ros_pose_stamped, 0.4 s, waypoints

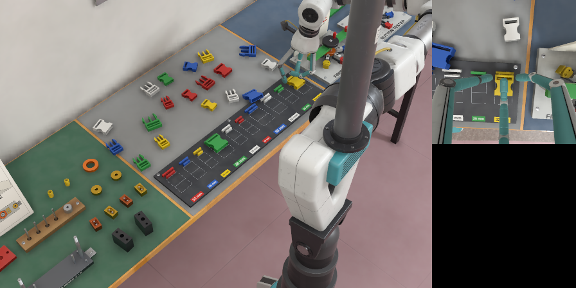R 376 -498 29, 13 -1 -99, -55 -83 -6, 43, tips 0 -34 199, 29 17 200, 14 -8 183. Camera -310 765 1362, 41 -51 -76, -79 -61 -1
pose: {position: {x: 0.3763, y: -0.4980, z: 0.0294}, orientation: {x: -0.955, y: 0.290, z: -0.062, w: 0.013}}
gripper: {position: 0.0425}
thumb: {thumb_x: 0.0000, thumb_y: -0.0335, thumb_z: 0.1993}
index: {index_x: 0.0290, index_y: 0.0173, index_z: 0.1997}
middle: {middle_x: 0.0136, middle_y: -0.0079, middle_z: 0.1831}

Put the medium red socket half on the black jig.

pose: {position: {x: 0.5120, y: -0.4441, z: 0.0493}, orientation: {x: -0.957, y: 0.283, z: -0.059, w: 0.012}}
gripper: {position: 0.0423}
thumb: {thumb_x: 0.0000, thumb_y: -0.0340, thumb_z: 0.1993}
index: {index_x: 0.0294, index_y: 0.0174, index_z: 0.1996}
middle: {middle_x: 0.0134, middle_y: -0.0080, middle_z: 0.1831}
